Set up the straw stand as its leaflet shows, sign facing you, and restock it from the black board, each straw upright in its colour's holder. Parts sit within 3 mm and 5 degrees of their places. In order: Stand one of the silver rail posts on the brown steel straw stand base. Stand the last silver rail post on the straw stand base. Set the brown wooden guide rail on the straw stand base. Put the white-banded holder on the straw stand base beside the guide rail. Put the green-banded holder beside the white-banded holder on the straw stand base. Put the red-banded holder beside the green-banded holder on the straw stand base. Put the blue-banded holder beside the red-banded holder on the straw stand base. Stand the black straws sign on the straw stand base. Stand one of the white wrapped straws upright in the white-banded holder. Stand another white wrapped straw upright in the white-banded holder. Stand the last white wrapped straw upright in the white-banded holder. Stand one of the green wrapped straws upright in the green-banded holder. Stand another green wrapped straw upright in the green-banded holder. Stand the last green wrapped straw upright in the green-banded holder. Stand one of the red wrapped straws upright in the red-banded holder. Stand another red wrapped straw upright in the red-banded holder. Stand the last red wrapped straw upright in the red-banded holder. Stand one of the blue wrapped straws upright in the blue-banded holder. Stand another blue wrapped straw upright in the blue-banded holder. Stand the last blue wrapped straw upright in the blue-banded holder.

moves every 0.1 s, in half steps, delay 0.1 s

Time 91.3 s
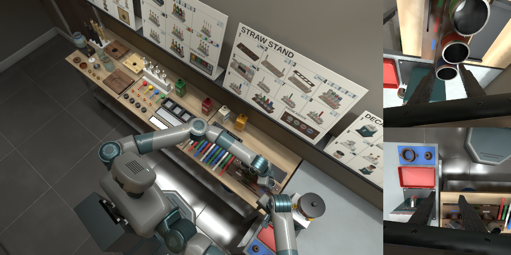C563 R583813290500600500431500573055e575757207 L608845334545588486530500595055e504780387

L488448505
L464436520498496501500
R495498504 L433440541498490504500
R492504528 L395454568499482508500
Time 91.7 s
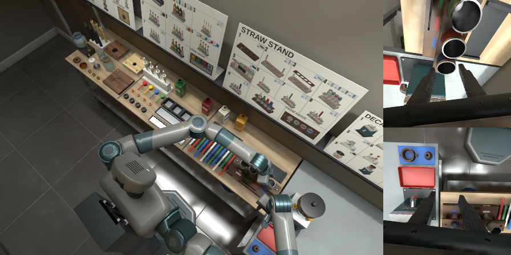C563 R583813290500600500431500573055e575757207 L606839336545588486529500596055e503777390

R488510560500498500509 L365466589498478513500
R483518601 L346478600496474514500
R478526634502496499515e548444624 L337486605496472514500
R475532658502496499500e550438654 L333490606497472515500
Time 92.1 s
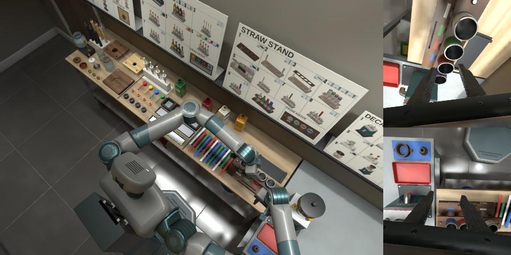C563 R581815300500600500431500572077e578753213 L586833349542590490518502598055e494770408

R471534667502496499513 L331492604496472517500
R469536671503496497500 L331492604496472517500
R469536673504496499514 L331492604496472517500
R471536675504494499500e520480683 L331494604496472517500
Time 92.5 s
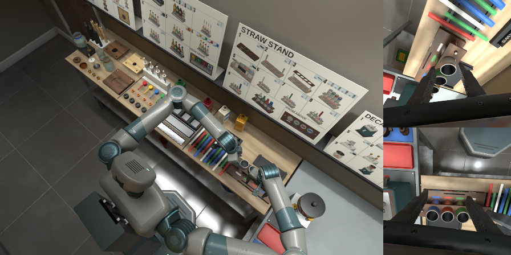C563 R578820325501600500429501570104e586744238 L561832365537593495502505600055e479767427

R471536675504494499508 L331494604496472517500
R471534675 L331494604497472515500
R468534675503496497500 L331492604497472515500
R469534676504496499500e480516680 L331492604499472517500
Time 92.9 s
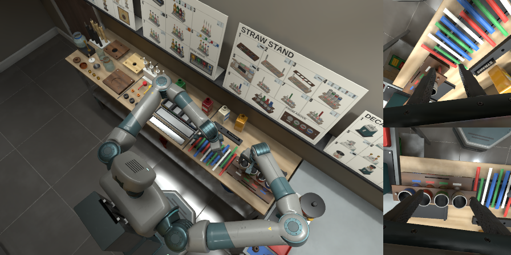C563 R574826352501600500427500569113e588741266 L536831382531595498487507599055e459765442

R471534675503494497500e471522675 L331492604497470518500
R471536675e459528674 L331494604496470517500
R472536674503494497500e451536668 L332494602496470517500
R472534674e441544666 L332492602496472517500
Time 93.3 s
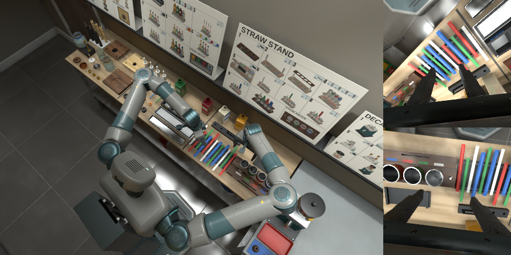C563 R570832380501600501425501567113e584744294 L510830398523597500471507596055e435763453

R472534671504496499500e433550659 L332492602496472517500
R473532657504496499500 L332492602497472515500
R478528637 L333492600497470515500
R483520606503496497500 L333492600497470515500e317510483
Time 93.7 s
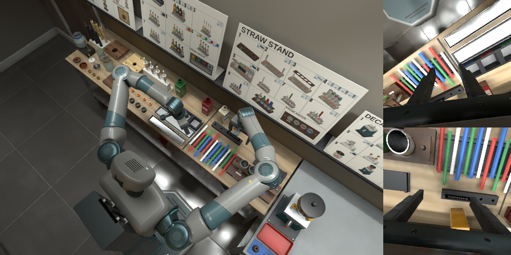C563 R566838406501600501424500565113e575750319 L485829414516599501457506590055e406763458

R488512576 L335490599497470515500e318512471
R495506544 L335492599496472517500e324514461
L335492596496472517500e335518451
L347492591497474515500
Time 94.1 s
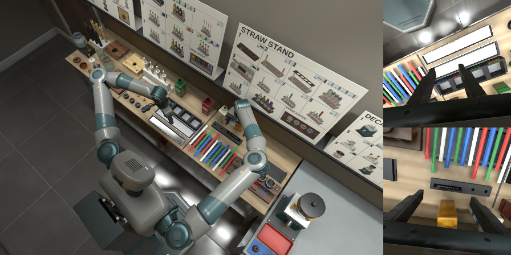C563 R564840418502600502423500564113e567756332 L459828431509600501443504582055e376765454

L362492581499476514500
L391494564499482511500
L420494548499486508500
L451496529
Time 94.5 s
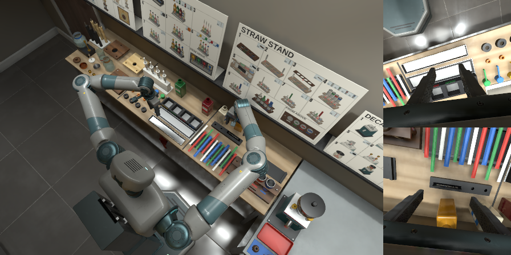C563 R564840419502600502423500564113e566756333 L439827443502600500433501574055e355768446

hold
hold
hold
hold
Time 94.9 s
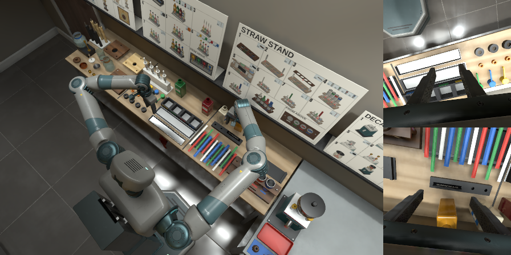C563 R564840419502600502423500564113e566756333 L435827446500600500431500573055e350769444

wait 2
L500498494
L502498493
hold
L503498495
hold
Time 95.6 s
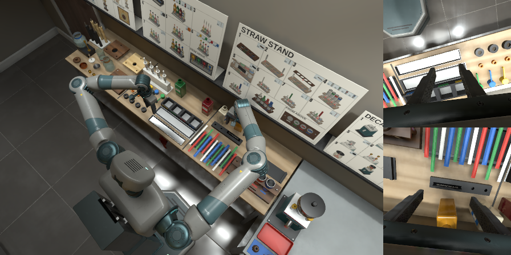C563 R564840419502600502423500564113e566756333 L435827446500600500431500573055e350769444

hold
hold
R499524498504500499497
R499552498506500498497
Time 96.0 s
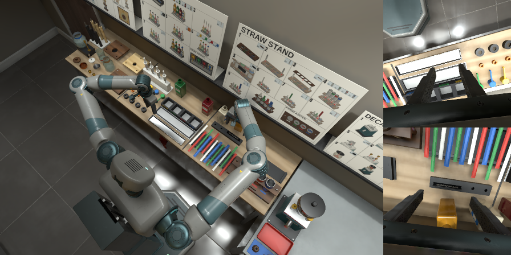C563 R564840419502600502423500564113e566756333 L435827445500600500431500573055e350769444

R500582497
R502596499503500497500
R502596499
R503586500
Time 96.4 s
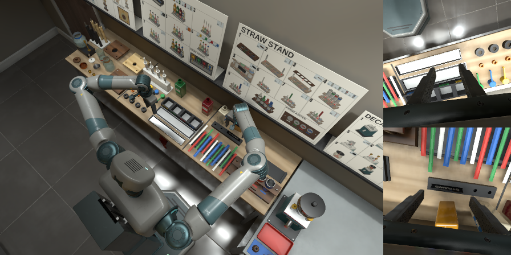C563 R564850419503600504423500564110e567762333 L435827445500600500431500573055e350769444

R502570499500500500500
R502552499
R500532497
hold
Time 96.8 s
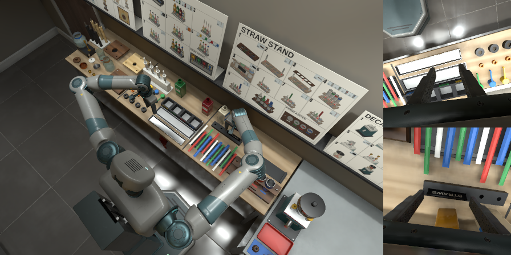C563 R564863419504600504423500564110e567770335 L435827445500600500431500573055e350769444

hold
hold
hold
R500498497500500500460
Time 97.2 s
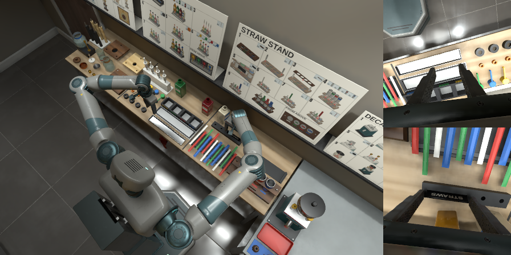C563 R564865419504600504423500564110e567771335 L435827445500600500431500573055e350769444

R500498497500500500460
R500498497500500500460
R499498498500500500490
R500498497500500500490
R500496497501500502490
R499492496
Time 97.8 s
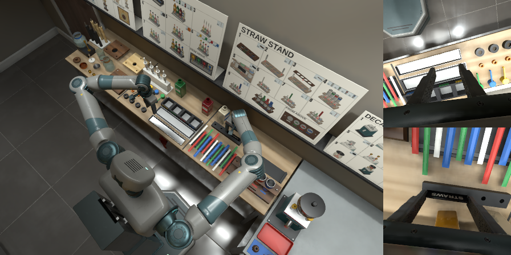C563 R564865419504600504423500564099e566771335 L435827445500600500431500573055e350769444

R499484496
R499478496500500500500
R500474497
R498470491e497480505
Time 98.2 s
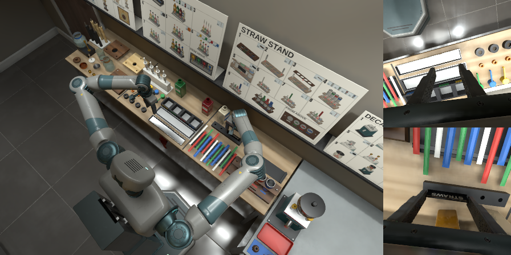C563 R564863419503600504423500564099e567770334 L435827445500600500431500573055e350769444

R494464481
R490450461497502500500
R483434433496504501500
R474420404494506500500
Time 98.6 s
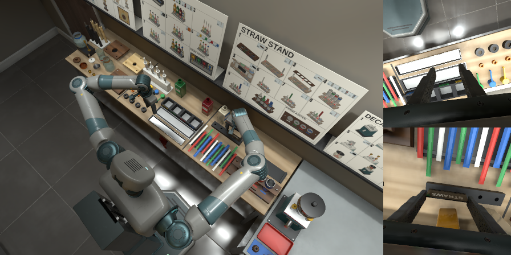C563 R563857416503600504423500564099e568766333 L435827445500600500431500573055e350769444

R467408378493508501500
R464408360491508502500
R465416348491510502500e542420398
R470432344491510502500e540432392
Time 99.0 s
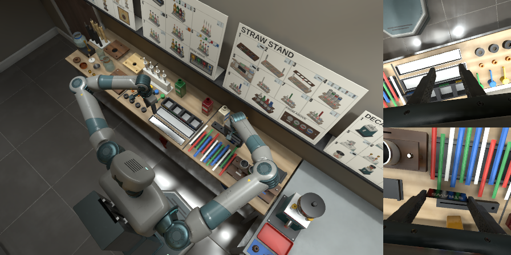C563 R558844398504600501426502567099e575753320 L435827445500600500431500573055e350769444

R477452341493510504500e540448387
R493476341495506504500e542468377
R514496341500502503500
R539514346503498500500
